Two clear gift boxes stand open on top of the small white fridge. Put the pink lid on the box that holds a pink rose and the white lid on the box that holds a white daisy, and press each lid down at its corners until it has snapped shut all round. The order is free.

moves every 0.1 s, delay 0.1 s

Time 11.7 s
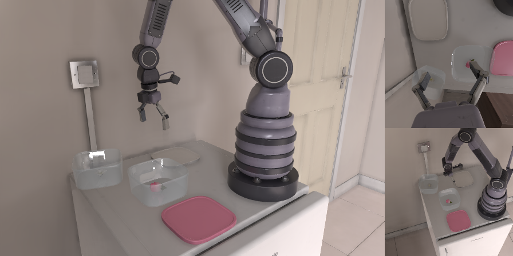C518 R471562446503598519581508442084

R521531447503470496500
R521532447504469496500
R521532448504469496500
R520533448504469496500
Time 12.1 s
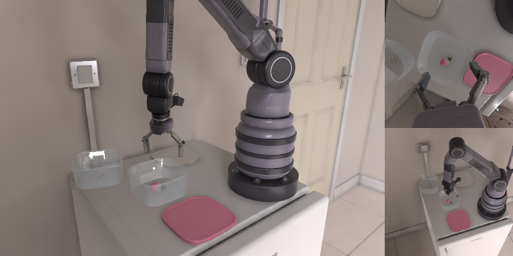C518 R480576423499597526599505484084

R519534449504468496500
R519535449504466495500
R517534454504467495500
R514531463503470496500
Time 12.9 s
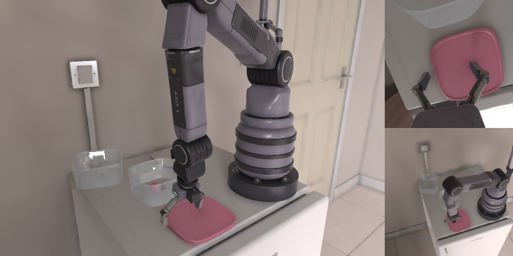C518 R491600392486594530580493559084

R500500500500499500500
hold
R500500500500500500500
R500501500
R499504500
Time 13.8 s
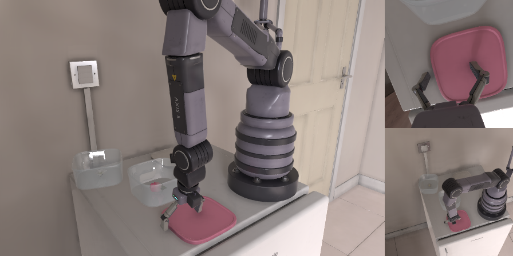C518 R491602392486594530580493560084

R500505500
R500506500
R500499500
hold
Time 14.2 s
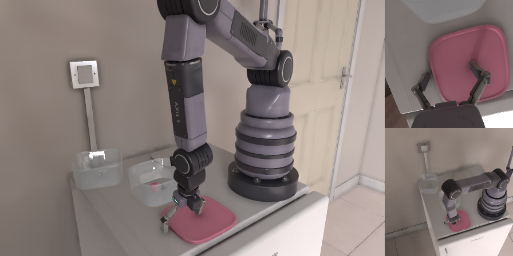C518 R491603392486594531579492560086

hold
hold
hold
hold
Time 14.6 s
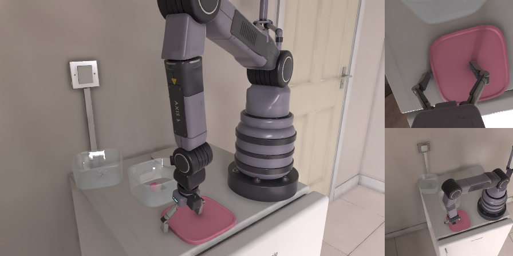C518 R491603392486594530580493560084

R500502499
R499503499
R496503496
R491502493
R486502489
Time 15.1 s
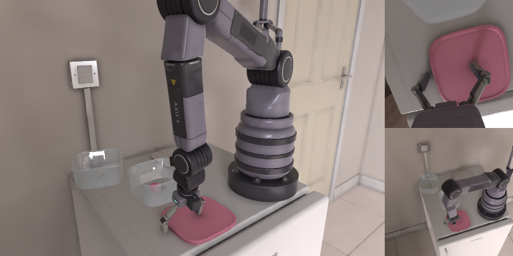C518 R491603391486594531579492560086

R481502485
R476502482
R474502480
R472502479
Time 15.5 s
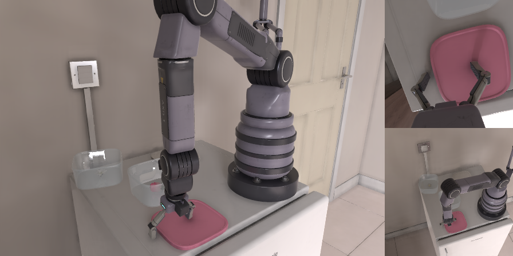C518 R484603386487594531580491560086

R472502478
R473502479
R474503481
R478503484
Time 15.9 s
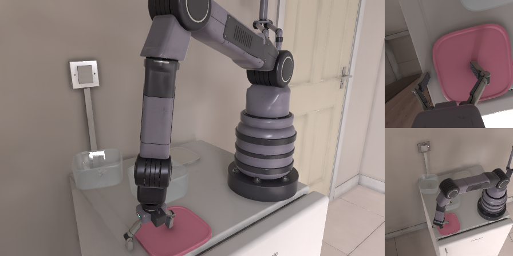C518 R473603378487594531580491560086

R482503487
R487503490
R490502493500500501500
R494501497504500496500
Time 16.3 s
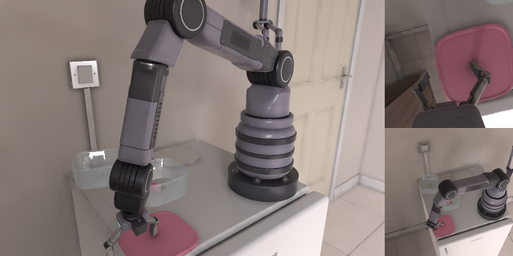C518 R466603372487594531579491560086

R497499500508500490500
R498498500512500484500
R498498497514500481478
R497500495515500480500
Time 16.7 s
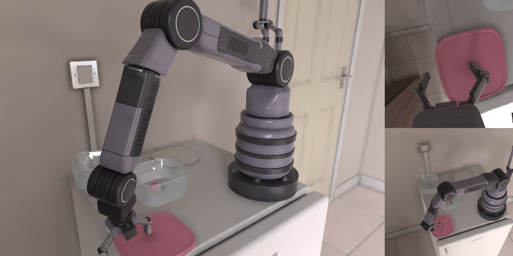C518 R464603371500591541577474558084

R495501494514500482500
R497501496509500488500
hold
hold
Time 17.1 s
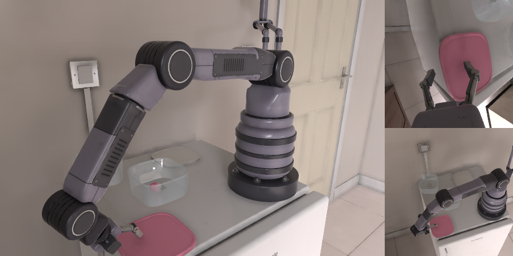C518 R462603369521579557567446551062

hold
R504500501
R507500502500501500460
R506499501500501500460
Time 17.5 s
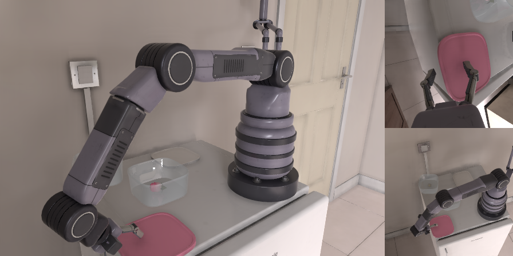C518 R463603369522579557567445550062

R502498500501501499460
R499494499502500498460
R497488498503500496460
R497480497504500494460
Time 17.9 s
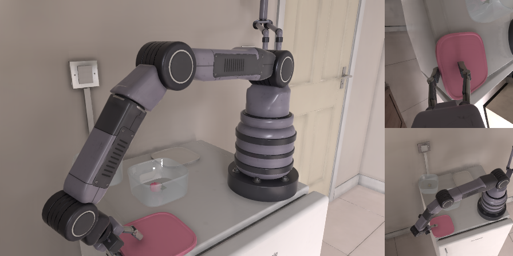C518 R464601369524578559566443549036

R498474498505500493500
R500468500506500492500
R503466503507500491500
R505466504507500490500
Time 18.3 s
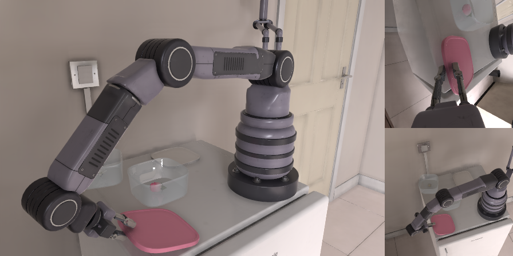C518 R464589369532570564559432544014

R506467505507500491500
R504462507507501492500
R501457512507501493500
R496463528508501493500
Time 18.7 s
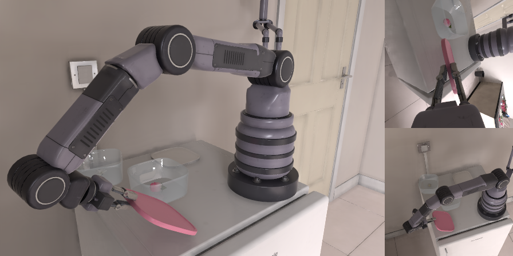C518 R466574372541558570550421536009

R492475545508501493500
R489488554507501493500
R488498556506500493500
R488505557505499492500
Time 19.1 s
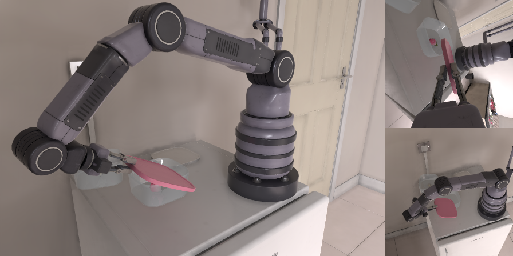C518 R462565391547546575542413527009

R488509556504498492500
R490512549505498491500
R492512539505499490500
R495512524505499492500
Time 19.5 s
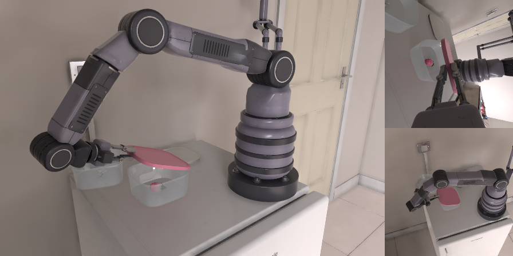C518 R458569413551534579530407521009

R497510512503499495500
R499506505502499497500
hold
R500500500500500500500
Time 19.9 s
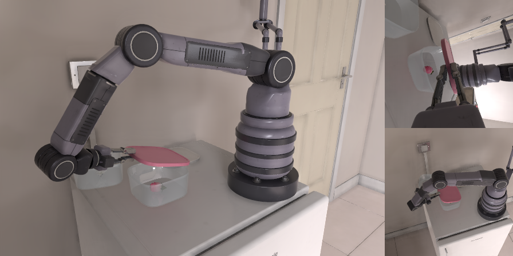C518 R457572418552527581523404518009

hold
R500501499
R497508498
R495514497
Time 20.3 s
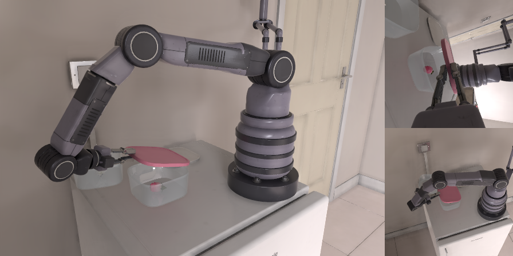C518 R456572417552528581523404518008

R496513498
R498508499
R500505500
R500503500500501500521
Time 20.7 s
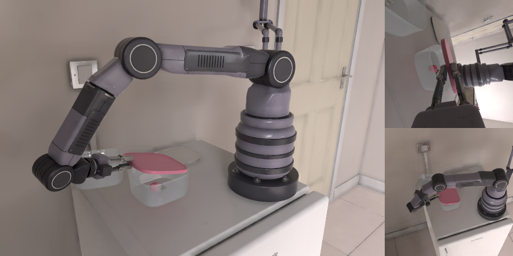C518 R455577417552528581523404518009

hold
hold
hold
hold
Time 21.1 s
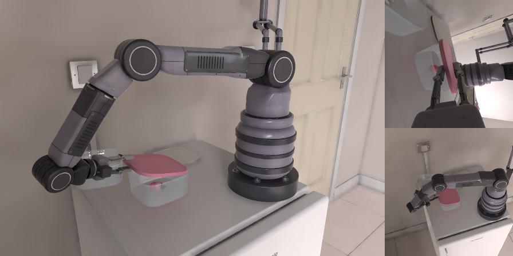C518 R455578417553527580523404518024

hold
R500501500
R500505500
R500509500
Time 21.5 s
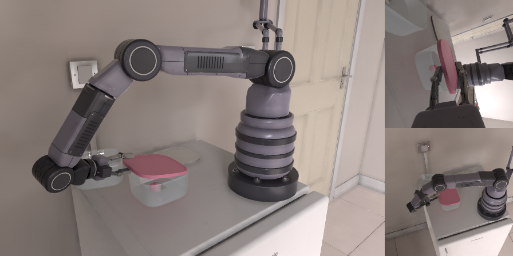C518 R455578417553528580523404518030

R500511500
R499512499
R499512499
R500511500
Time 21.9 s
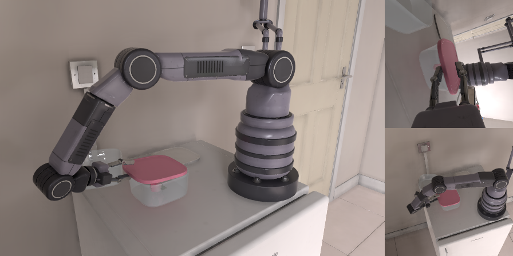C518 R455583416553528580523404518030

R499510500
R498509499
R497506498
R496503496
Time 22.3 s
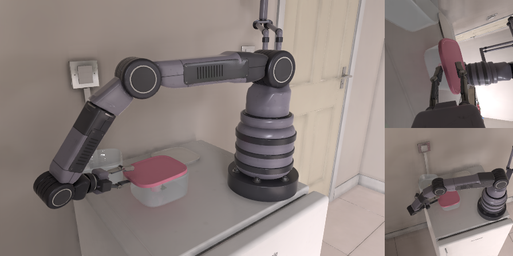C518 R454587416553528580523404518030

R492501493
R488499491498500500500
R488498491491500505500
R491498493483500511500
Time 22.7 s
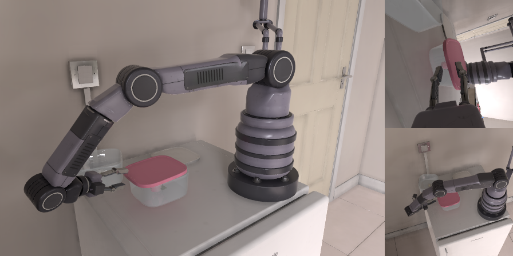C518 R450587413553530580524405520030

R494497495477500516500
R496497496474500517470
R498497497473500518500
R499497498473501518500
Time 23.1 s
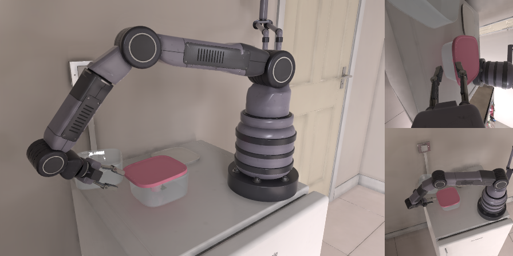C518 R448586411542565564543424549027

R500497499473501518500
R501498499473500517500
R502499500474500517500
R503499501475500517500
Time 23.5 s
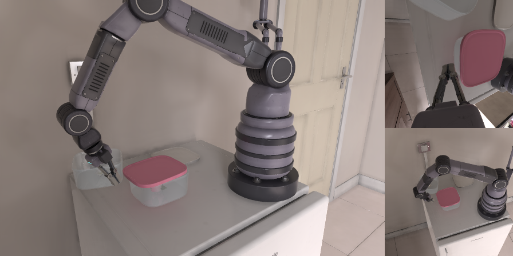C518 R448585411522592532558461571000

R503500501478500515500
R503500501482500512500
R502501502488500508500
R501501502493500504500
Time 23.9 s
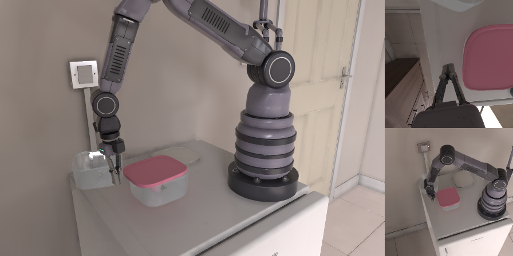C518 R450585412502600504563496578000

hold
hold
hold
R501500507
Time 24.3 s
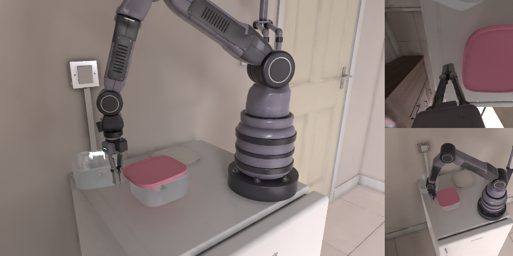C518 R450585412500600500563500578000

R501501513
R502501512
R504501507500501500500
R505500503
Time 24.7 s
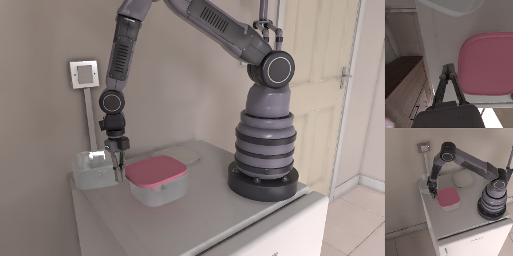C518 R451586416500600500563500578000

R505500502
R504500502
R504500503
R503500502
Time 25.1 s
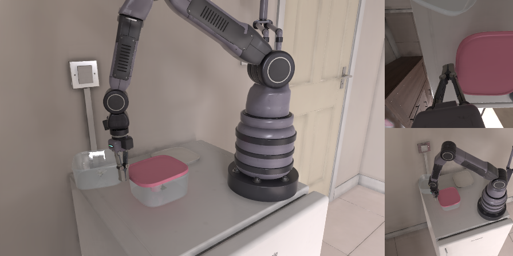C518 R452586417500600500563500577000

R502500501
R502500501
hold
R501500501
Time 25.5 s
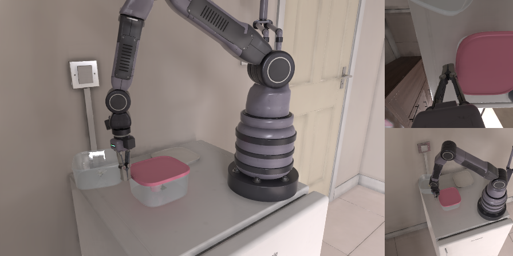C518 R454586418500600500563500577000

hold
hold
hold
hold
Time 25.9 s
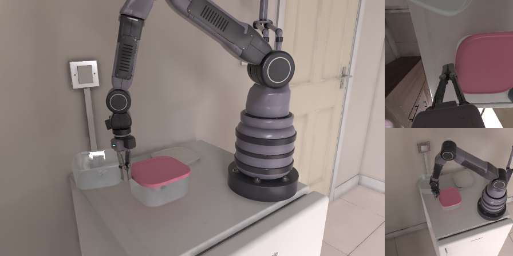C518 R454586418500600500563500577000

hold
hold
hold
R499498499
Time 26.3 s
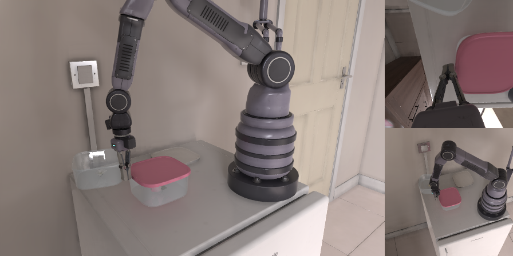C518 R454586418500600500563500577000

R498495498
R498490499
R501487502
R508489514
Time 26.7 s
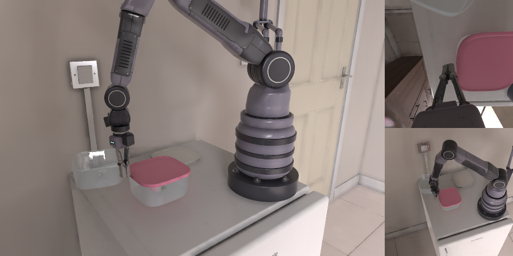C518 R453583417500600500563500577000

R514493527
R516499533
R515504531
R510507519
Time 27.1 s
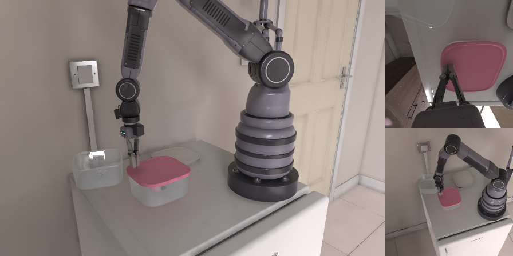C518 R459581428500600500563500577000

R504508507
R500507501
R499506500
R500506500
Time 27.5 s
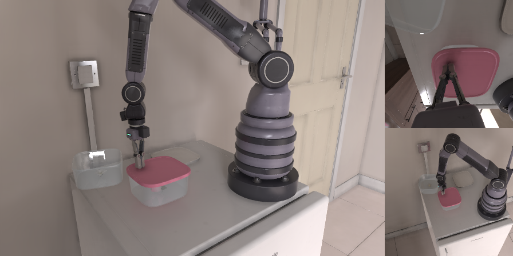C518 R460584432500600500563500577000

R500507500
R500507500
R500508500
R500505500
R500501500
R500497500
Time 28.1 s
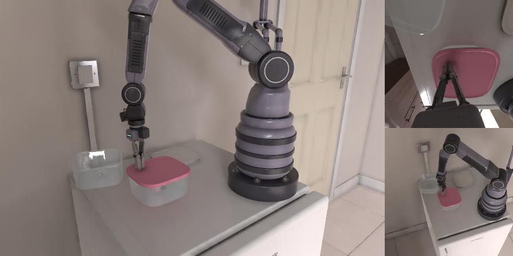C518 R460584432500600500563500577000

R502493497
R512491484
R523492470
R527498465
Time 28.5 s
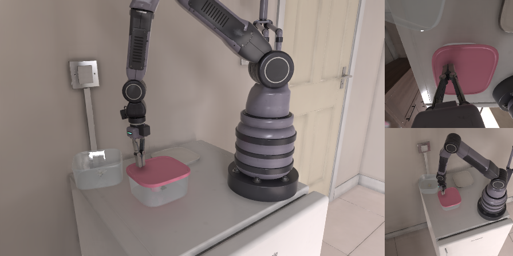C518 R462581429500600500563500577000

R524503469
R515506481
R505507493
R500507499
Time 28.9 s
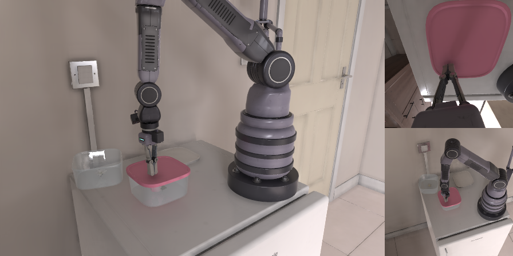C518 R472582417500600500563500577000

R500506500
R500505501
R500506501
R500507501
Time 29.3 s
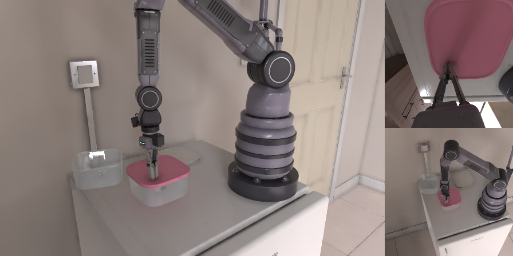C518 R472584417500600500563500577000

R500508500
hold
hold
R500504501
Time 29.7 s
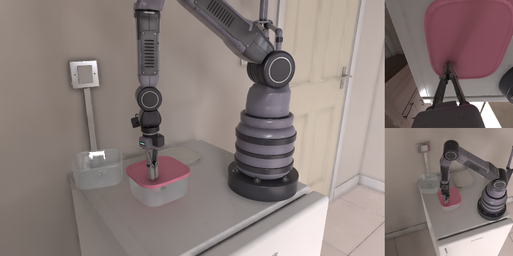C518 R472584416500600500564500577000

R500500501
R500496501
R503492503
R516491512
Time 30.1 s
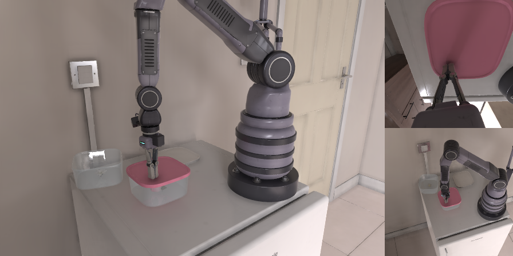C518 R472583417500600500563500577000

R529493523
R534497526500500498500
R531502523501499496500
R519506514
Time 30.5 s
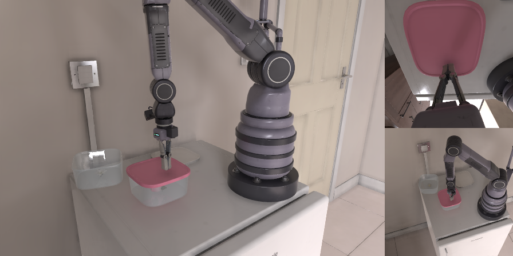C518 R482581424501600500563499577000

R507508506
R501507501
R499505500
R499505499
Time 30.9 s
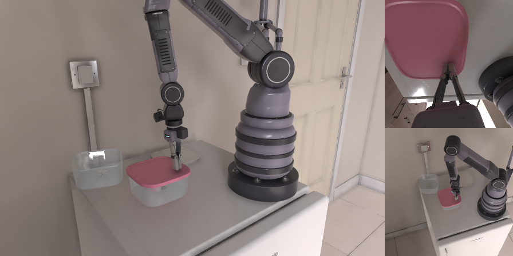C518 R487584428504600501563497578000

R500505499
R500507500
hold
R500504500
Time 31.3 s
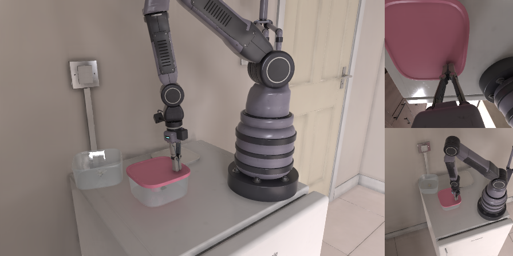C518 R487584428503600501563497578000

R500500500
R500496500
R498492502
R488491515499501502500
R477493530499501504500
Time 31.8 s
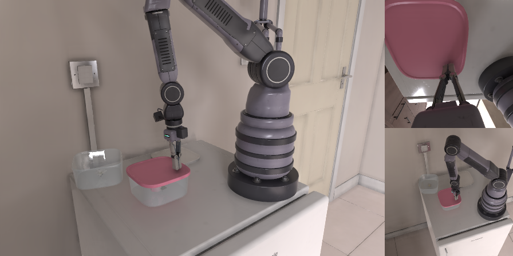C518 R486583428504600501563497578000

R473498535
R476503531
R486506519
R495507506
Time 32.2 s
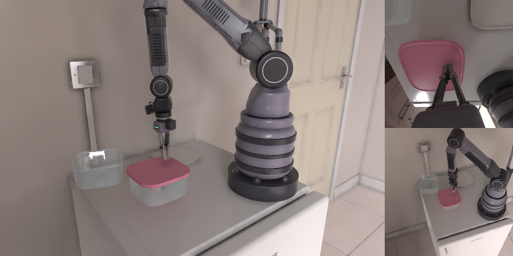C518 R476581441500600500563500577000

R499507500
R500506499
R500505500
R501505500
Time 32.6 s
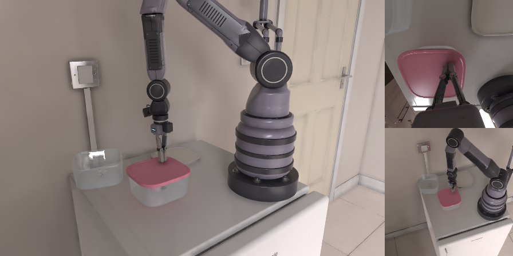C518 R475584443500600500563500577000

R501507500
hold
R501504500
R501501500
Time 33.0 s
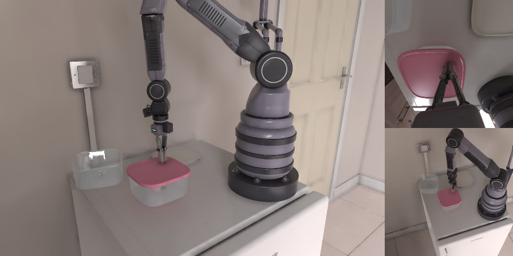C518 R475584443500600500563500577000

R501496500
R501493499
R500494499
hold
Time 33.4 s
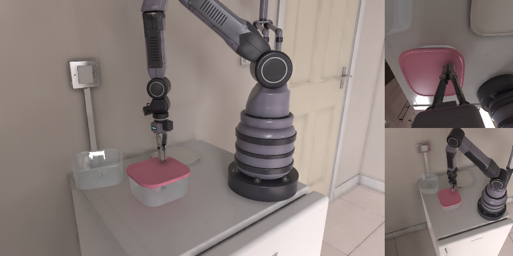C518 R475582443500600500563500577000

hold
hold
R500497501500503501540
R501495504500509501540
R504495511500521503540
